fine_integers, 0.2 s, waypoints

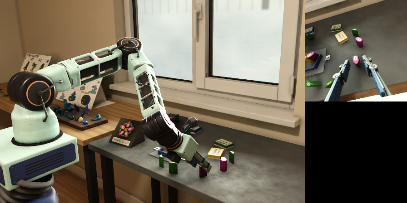R 417 -330 851, 71 -3 -70, -4 -100 0, 44. Base. Camera -394 -875 1343, 71 65 -27, 67 -74 -4
41714,-32985,85127,28845,-561,12033,4379,0,0,0

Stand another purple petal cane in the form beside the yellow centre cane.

41686,-32988,85155,28839,-566,12022,381,13,-16,0
